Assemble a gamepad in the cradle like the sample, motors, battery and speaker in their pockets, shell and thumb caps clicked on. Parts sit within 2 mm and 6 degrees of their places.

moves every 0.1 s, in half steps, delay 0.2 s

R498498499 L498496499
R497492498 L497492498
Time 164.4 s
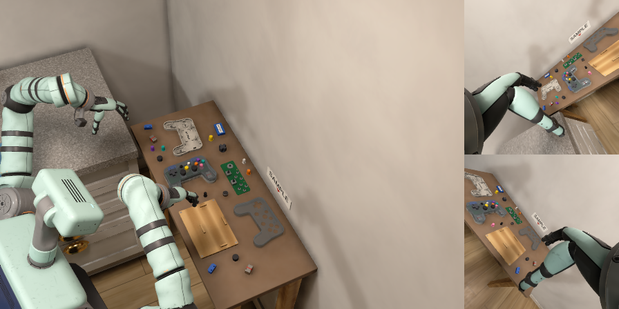C551 R480792440500600500582500557081t513490603i518589604m503590605e485778363 L431786509500600500418500443081t513510603i518411604m503410605e361785530

R495484496e495486496 L495484496e495486496
R494474495501500498500e490472493 L495474494501500498500e486470492
R493464492e487462490 L493464492e485460491
R495458494e486456492 L492458494e486454489
R497450498e485450493 L495450496e487450487
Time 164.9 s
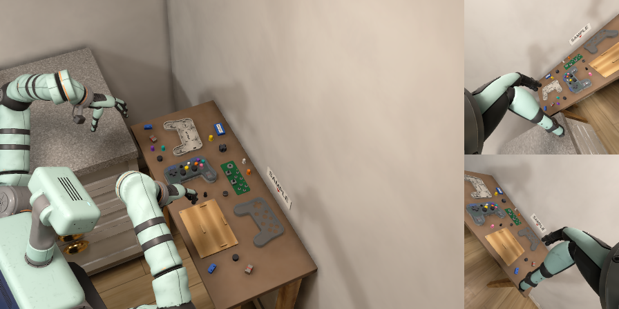C551 R480788440500600500582500557081t513490603i518589604m503590605e484774362 L430782508501600500418501443081t513510603i518411604m503410605e359781529

R498446499501500498500e484448495 L498444499e490446487
R500450500e485450493 L500448500501500498500e491448488
R500456500e486452495 L500456497e492454491
R498458499e488456496 L498460499e492456491
R500462497e491458495 L498462499e493458492
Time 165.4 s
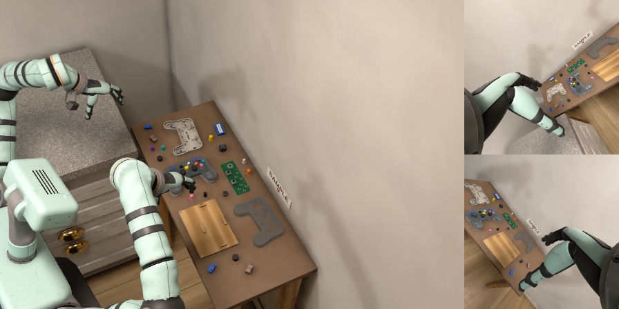C551 R479773440501600501582499557081t513490603i518589604m503590605e478757359 L429767508501600501418501443081t513510603i518411604m503410605e354764524

R500460497e491458495 L498460499e493456492
R498460499e490456497 L498460499e493454492
R498458499e490456497 L500458497e495454491
R498458499e490456497 L500458497e495454491
R500458497e490456497 L498458499e496456492
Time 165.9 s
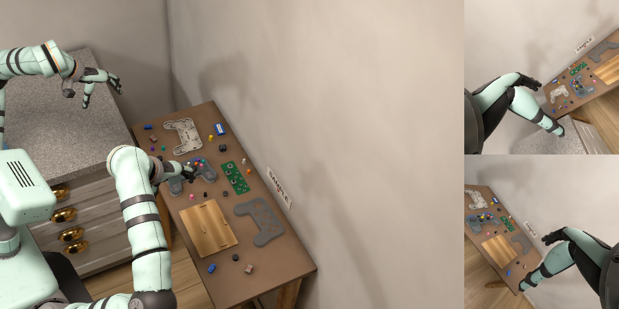C551 R479762440501600501582499557081t513490603i518589604m503590605e474745357 L429757508501600501418501443081t513510603i518411604m503410605e351751521

R501458498e488456499 L498456499e496456492
R500460500e488456499 L500458500e496456492
R500458500e490458500 L500458500500500500500e496456492
R498458499500500500500e491458498 L500460497e498458493
R500460497e491458498 L500460497e498458493
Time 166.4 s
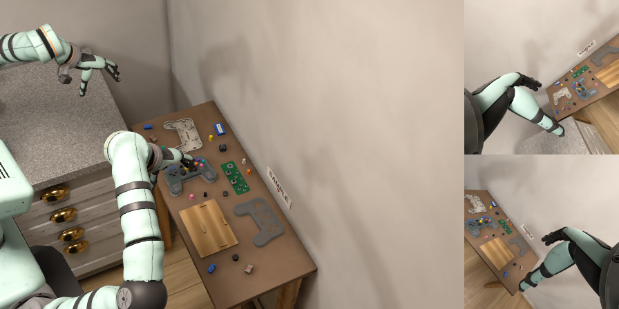C551 R479751440501600501582499557081t513490603i518589604m503590605e471732356 L429745508501600501418501443081t513510603i518411604m503410605e349738519

R500460497e491458498 L498460499e498458493
R500458500e492458501 L500458500e499458492
R500460500e492460501 L500460500500500500500e500458493
R500462500e493460500 L500460500e500460493
R500460500e492460501 L501460498e500460493
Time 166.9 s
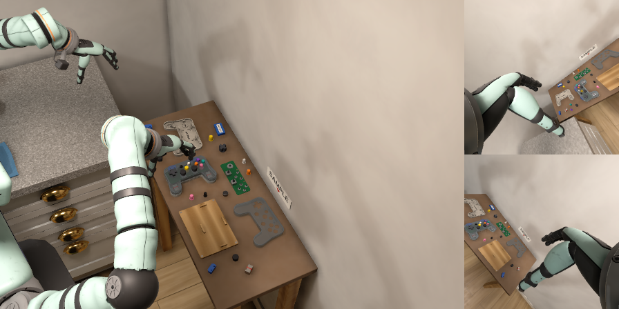C551 R479740440501600500582499557081t513490603i518589604m503590605e468720356 L430735508501600501418501443081t513510603i518411604m503410605e348726517

R500460497500500500500e492460501 L500460497500500500500e499460494
R500462497e494462501 L498462499e501462496
R501466498e494462501 L500466500e500462497
R500474500e498464499 L501474498500500500500e498466499
R500482500500500503500e500476500 L500482497e500478500
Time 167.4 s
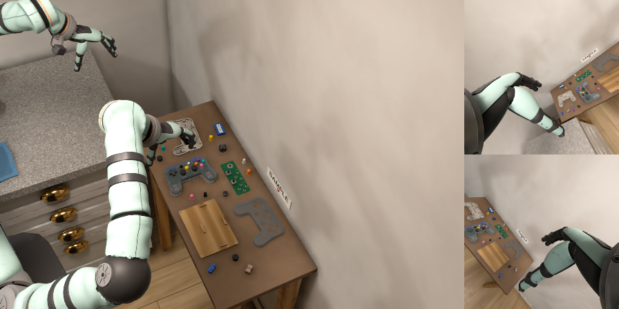C551 R480731440501600500582499557081t513490603i518589604m503590605e466709355 L430725509500600500418501443081t513510603i518411604m503410605e348715515

L498490499e503492500
R500498497500500500500 L500498500e503502500
R498496499
hold
hold
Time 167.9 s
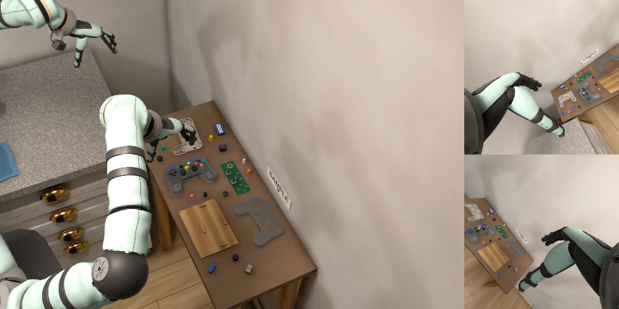C551 R480729441500600500582500557081t513490603i518589604m503590605e466706355 L431724509500600500418500443081t513510603i518411604m503410605e347713515

hold
B505501498
B515503494
B526504490
B537506486
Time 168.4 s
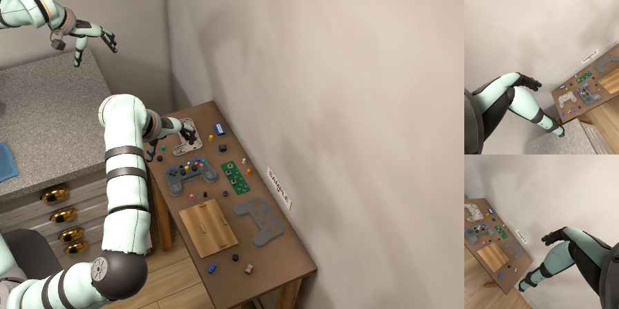C551 R481728440500600500582500557081t513490603i518589604m503590605e467706357 L432723509501600501418501443081t513510603i518411604m503410605e350713517

B546507482
B552508480
B556509478
B559509477
B558508478
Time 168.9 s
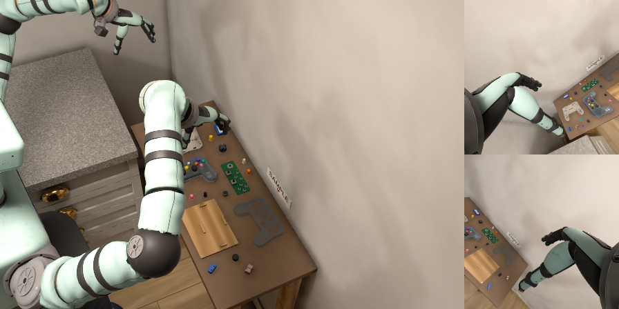C551 R504729452500600500586500551081t513490603i518589604m503590605e483706367 L460724524500600500414500449081t513510603i518411604m503410605e378713536

B555508479
B550508480
B542507483
B533505487
B523504491
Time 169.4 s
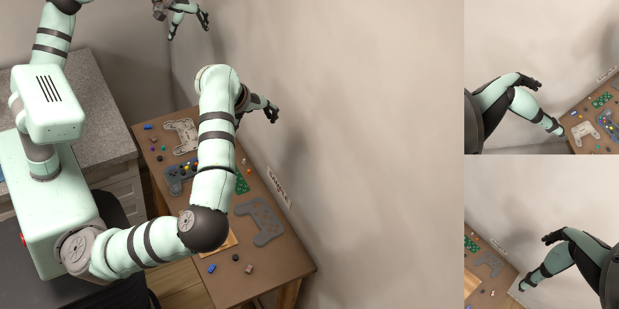C551 R530729461499600500590501544081t513490603i518589604m503590605e501706378 L492724536500600500410500456081t513510603i518411604m503410605e409712554

B512502496
hold
hold
hold
hold
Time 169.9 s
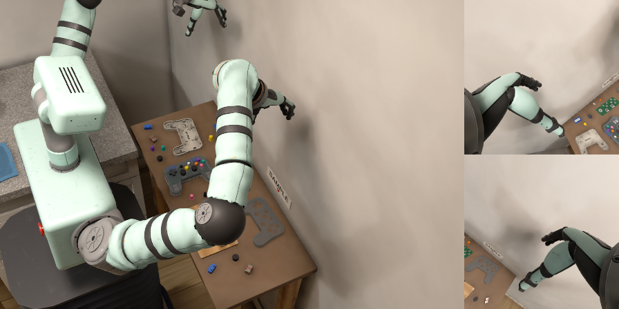C551 R534728461500600500590500543081t513490603i518589604m503590605e505706380 L497723537500600500409500458081t513510603i518411604m503410605e416712558

hold
hold
hold
hold
R492494494
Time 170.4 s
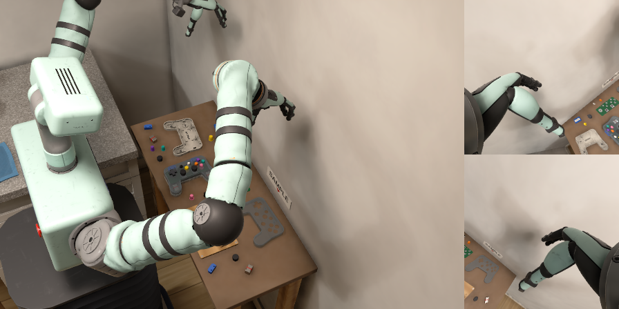C551 R535729462499600500591501543081t513490603i518589604m503590605e506706380 L498724538500600500409500458081t513510603i518411604m503410605e417713558

hold
R498498499 Lm500501500
Li498500500m500516499
Li497500500m500537488
Li496500500m501547468
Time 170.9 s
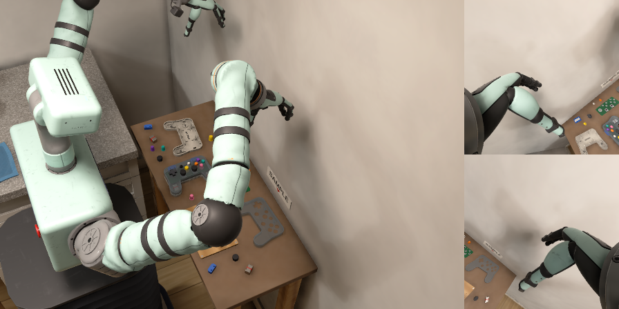C551 R534729462500600500591500543081t513490603i518589604m503590605e506706380 L497723537500600500409500458081t513510603i517411604m503415605e416713558

Li497500500m502535463
hold
Li499500500
Lm500502494
Lm500500495
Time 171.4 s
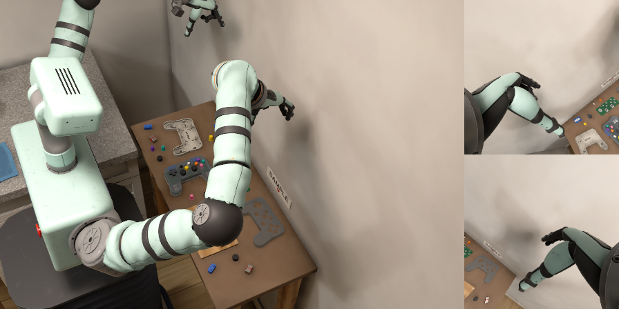C551 R535729462500600500590500543081t513490603i518589604m503590605e506706380 L497723537500600500409500458061t513510603i513411604m505463568e416712558

Rm500499500 Lm500500497
Ri498500500m500484499 L498498499
Ri496500500m500463488
Ri496500500m501453468
Ri497500500m502465463
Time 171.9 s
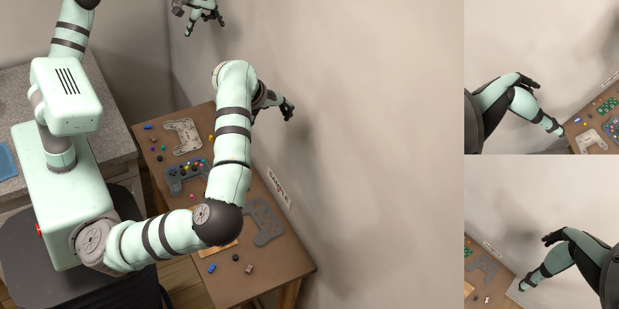C551 R535729462500600500590500543078t513490603i516589604m503571603e506706380 L497723537500600500409500458061t513511603i513411604m505464563e416713558

hold
Rm501496488
Rm500498494
Rm500500496
R496498499m500500497
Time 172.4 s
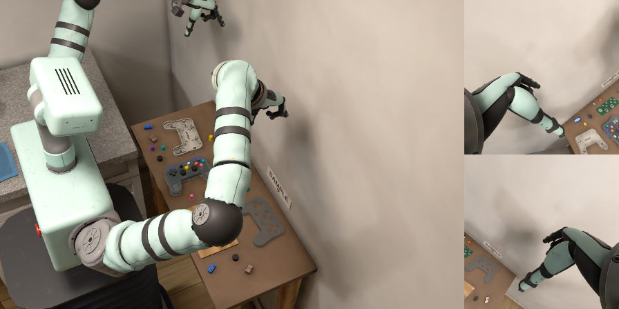C551 R535729462500600500591500543061t513489603i513589604m505537565e506706380 L497723537500600500409500457061t513511603i513411604m505464563e416713558

R494506505504500505500
R487518513510498513500
R480530523516498522500e513516500
R470540532521500531500e514518501
R460546542527500544500e522528501
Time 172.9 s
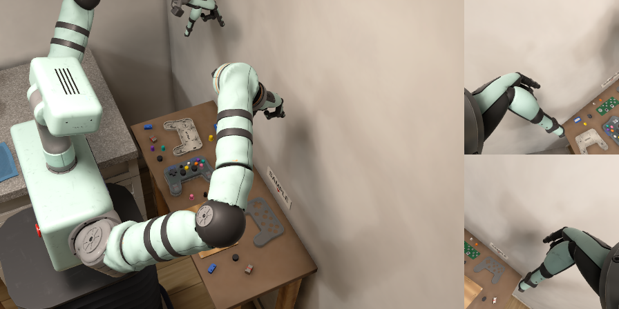C551 R533732464493600505590504543061t513489603i513589604m505537562e507708380 L497723537500600500409500458061t513511603i513411604m505464563e416713558

R448546548533504556500e527536501
R437544552539510568500e530544498
R431536553541516582500e531552496
R430520552540524596500e532558494
R439502549539534610500e532564492
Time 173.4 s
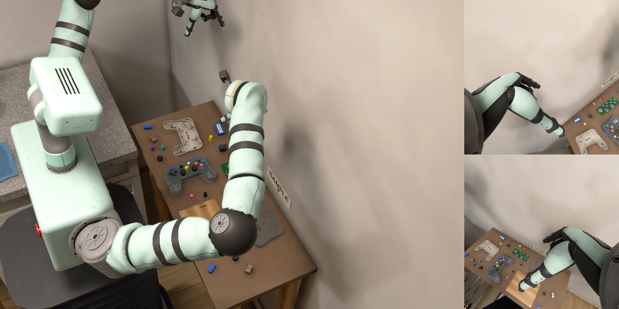C551 R516745480442572537580541544061t513489603i513589604m505537562e514718380 L497723537500600500409500458061t513511603i513411604m505464563e416713558

R456488544535544625500e530570488
R482480537528550638500e528580484
R515478527521556647500e523582483
R551490516512560655500e517580478
R579514505506562663500e513582477
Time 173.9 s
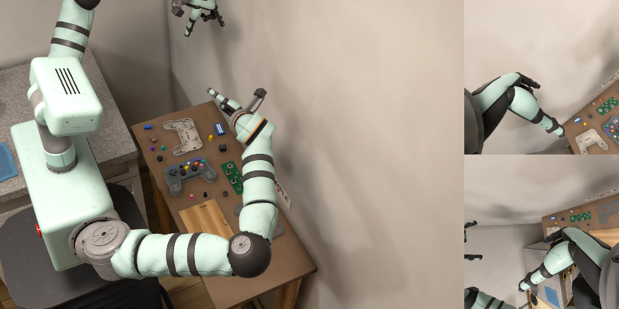C551 R508739493441473576512590542061t513489603i513589604m505537562e522737376 L497723537500600500409500458061t513511603i513411604m505464563e416713558

R599550493498564667500
R603590478490564667500
R590626461487562661500
R567654448483562656500
R538670438478560647500e488566470
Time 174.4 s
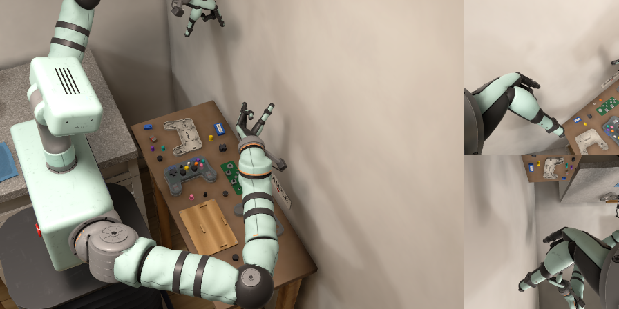C551 R537758490557475578429534562061t513489603i513589604m505537562e523758369 L497723537500600500409500458061t513511603i513411604m505464563e416712558

R504672430475556637500e485558471
R473662424472554625500e482552471
R451644422469550612500e481546475
R436622426469544600500e481538478
R430598431469538582500e483532479
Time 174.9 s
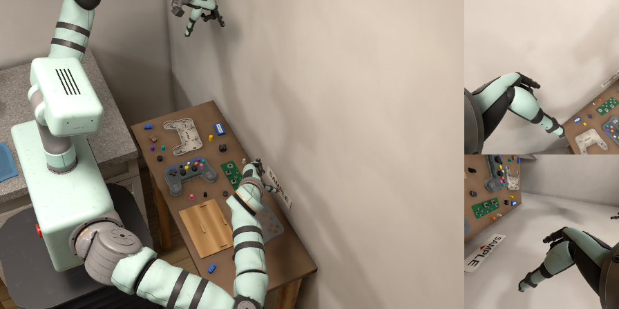C551 R536807469556575535470480593061t513489603i513589604m505537562e518774360 L497723537500600500409500458061t513511603i513411604m505464563e416713558

R431576439472532566500e485526483
R438556450476524555500e487520487
R451536462481516541500e490514490
R465520473486510527500e494510495
R481508485492506514500e498506499
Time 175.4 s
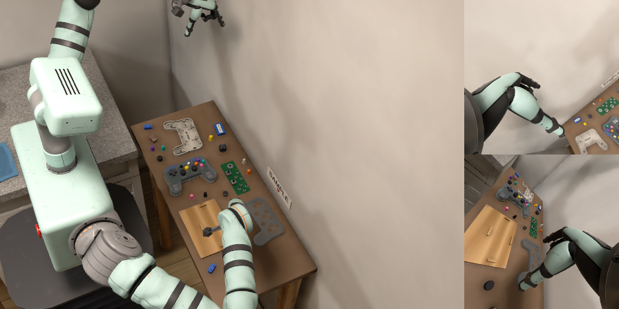C551 R518828453506600504506496600061t513489603i513589604m505537562e513781355 L497723537500600500409500458061t513511603i513411604m505464563e416712558

R492500497
hold
hold
hold
hold
hold
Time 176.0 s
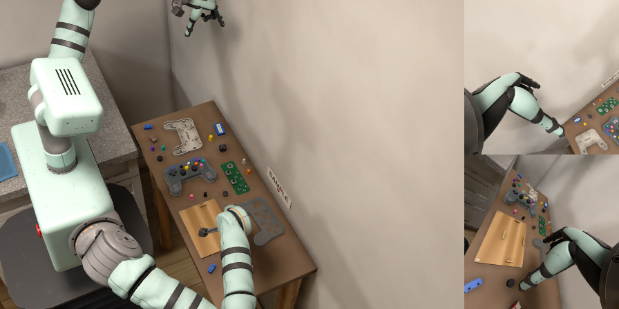C551 R515829451500600500508500600061t513489603i513589604m505537562e513782355 L497723537500600500409500458061t513511603i513411604m505464563e416713558

R497496498
R497494498
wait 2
R502504494500504500500t500501500i500499500 L496508499t500499500i500501500
R510512487500510500500t500506501i500494501 L496524499
R526528470500520500500t500512501i500489501 L496556502t500489503i500511503m500500499
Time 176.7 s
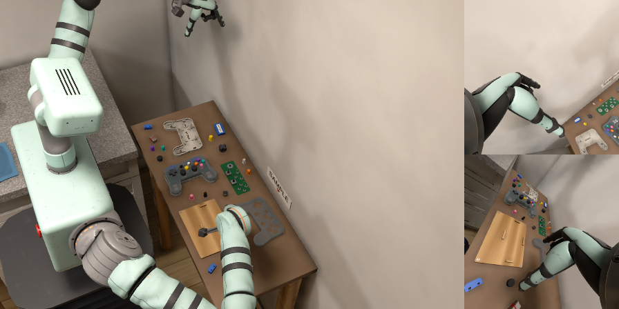C551 R515829451500600500509500600061t513489603i513589604m505537562e513782354 L497724537500600500409500458061t513511603i513411604m505464563e416713558

R541542450498532499500t500515501i500485501 L492584507t500497501i500503501
R548552441498540499500t500513500i500486500 L490600510500502500500
R551554441498542499500t500512500i500487500 L486608515500504500500
R538554454498532499500t500504500i500497500 L483610519t500501500m500500501
R523550470500520500500t500511499i500490499m500500498 L480610523499504502500
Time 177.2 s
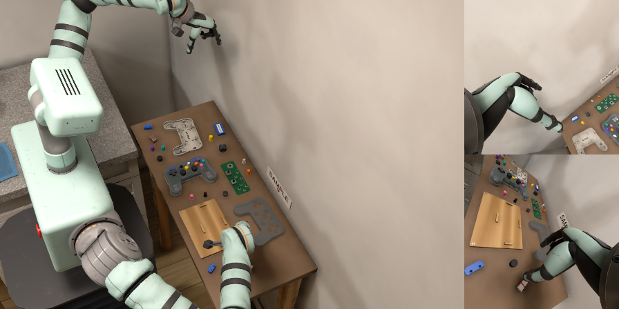C551 R525840439500600500535500594035t513506605i513571605m505537562e505785345 L496745539500600500409501458053t513506605i513416605m505464562e411723565

R511534486500510500500t500504500i500497500m500500499 L479610524499504502500
R502516497t500503500m500500501 L478610526500504500500
R497506500t500504500i500495500m500500501 L478610526500504500500
Rt501514497i501485497m500500498 L478608526500504500500
Rt500501500i500501500m500500501 L478610526500504500500
